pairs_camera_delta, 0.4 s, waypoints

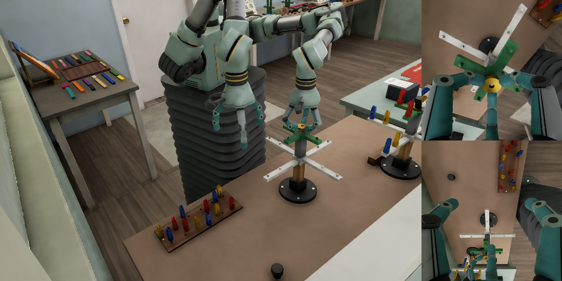R 84 -30 876, 11 83 55, -7 -55 84, 129, tips 0 -72 147, 63 36 146, -63 36 146. L 303 -42 1005, 10 83 55, -99 12 0, 26, tips 0 22 132, 19 -10 132, -17 -9 132. Base. Camera 829, -10 -83 -55

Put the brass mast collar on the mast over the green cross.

R: position x=+0 y=+0 z=+0 rotation rx=-0.1 ry=+0.0 rz=+0.1 grip=+1 thumb thumb_x=+0 thumb_y=+1 thumb_z=+0 index index_x=+0 index_y=+0 index_z=+0 middle middle_x=+0 middle_y=+0 middle_z=+0 | L: position x=+1 y=+8 z=+6 grip=-14 thumb thumb_x=+0 thumb_y=-5 thumb_z=-2 index index_x=-9 index_y=+5 index_z=-5 middle middle_x=+8 middle_y=+3 middle_z=-5 | base forward=+0 left=+0 turn_left=+0.0
